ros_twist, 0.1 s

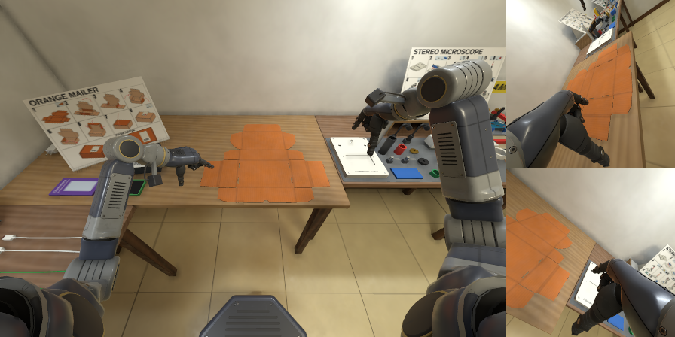R 542 -328 1018, 0 0 -100, 100 0 0, 72, tips 15 -12 123, 16 105 124, 6 43 75, -10 40 66, -21 39 60. L 520 197 875, 15 -7 -99, -54 83 -14, 72, tips 15 12 123, 16 -106 124, 6 -43 75, -10 -40 66, -21 -39 60. Base. Head 0 48. Camera 112 0 1361, 67 0 -75, 0 -100 0

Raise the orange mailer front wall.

right_twist: {linear: {x: 0.000, y: 0.000, z: 0.000}, angular: {x: 0.00, y: 0.00, z: 0.00}}
right_gripper: {position: 0.071}
right_thumb: {thumb_x: 0.000, thumb_y: 0.000, thumb_z: 0.000}
right_index: {index_x: 0.000, index_y: 0.000, index_z: 0.000}
right_middle: {middle_x: 0.000, middle_y: 0.000, middle_z: 0.000}
right_ring: {ring_x: 0.000, ring_y: 0.000, ring_z: 0.000}
right_little: {little_x: 0.000, little_y: 0.000, little_z: 0.000}
left_twist: {linear: {x: -0.006, y: 0.028, z: -0.023}, angular: {x: 0.15, y: 0.05, z: -0.01}}
left_gripper: {position: 0.071}
left_thumb: {thumb_x: 0.000, thumb_y: 0.000, thumb_z: 0.000}
left_index: {index_x: 0.000, index_y: 0.000, index_z: 0.000}
left_middle: {middle_x: 0.000, middle_y: 0.000, middle_z: 0.000}
left_ring: {ring_x: 0.000, ring_y: 0.000, ring_z: 0.000}
left_little: {little_x: 0.000, little_y: 0.000, little_z: 0.000}
cmd_vel: {linear: {x: 0.000, y: 0.000}, angular: {z: 0.00}}
head: {pan: 0.00, tilt: 0.00}
